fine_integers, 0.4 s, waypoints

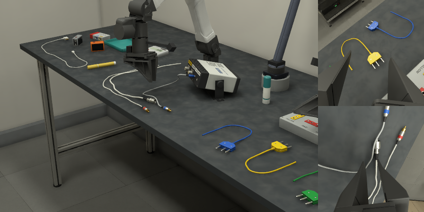R 424 -181 881, 11 15 -98, 87 47 17, 25. L 292 361 916, 74 -42 -53, -65 -64 -40, 75. Camera 1372 1274 1544, -51 -76 -40, -82 57 -3
42351,-18123,88070,15805,26828,2933,2451,29195,36059,91604,23967,-13234,15222,7500

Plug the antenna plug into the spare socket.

44504,-18353,85242,17623,25736,2426,2451,29196,36052,91601,23964,-13236,15221,7500
